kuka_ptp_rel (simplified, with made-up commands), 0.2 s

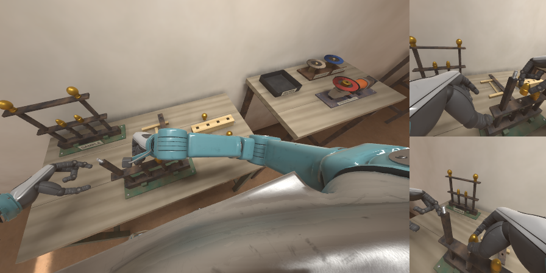R joints 42 9 -67 117 12 -78 85, 384 125 211, -7 57 -82, 99 12 0, 8, tips 16 30 124, 16 61 125, 7 45 63. L joints 35 94 -68 123 149 -6 -24, 376 282 203, 0 -71 -70, -100 0 0, 37, tips 15 -11 124, 15 -83 126, 6 -44 74. Torso joints 332. Base. Head -21 57. Camera 125 -24 634, 51 -19 -84, -35 -94 0

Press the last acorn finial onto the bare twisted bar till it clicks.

R: PTP_REL {A1 -1.30, A2 0.03, A3 -0.87, A4 -0.72, A5 -1.05, A6 1.52, A7 0.06}
R: GRIP(0.0)
L: PTP_REL {A1 0.09, A2 0.04, A3 -0.11, A4 0.04, A5 0.16, A6 0.02, A7 -0.17}
L: GRIP(36.6)
